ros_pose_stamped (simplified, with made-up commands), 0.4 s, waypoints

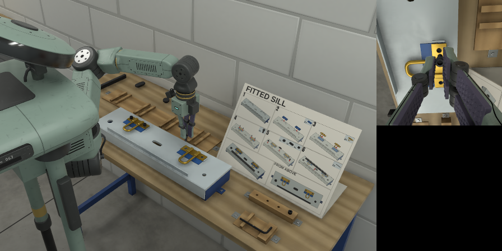R 590 -56 136, 0 0 -100, 100 8 0, 10. Base. Camera -156 -898 976, 54 60 -59, 75 -67 1
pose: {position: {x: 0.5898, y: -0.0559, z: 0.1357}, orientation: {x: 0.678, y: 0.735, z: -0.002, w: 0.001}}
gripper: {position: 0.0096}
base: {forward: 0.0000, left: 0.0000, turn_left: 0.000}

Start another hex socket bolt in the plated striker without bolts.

pose: {position: {x: 0.5885, y: -0.0574, z: 0.1037}, orientation: {x: 0.679, y: 0.734, z: -0.002, w: 0.001}}
gripper: {position: 0.0000}
base: {forward: -0.0004, left: 0.0005, turn_left: 0.000}
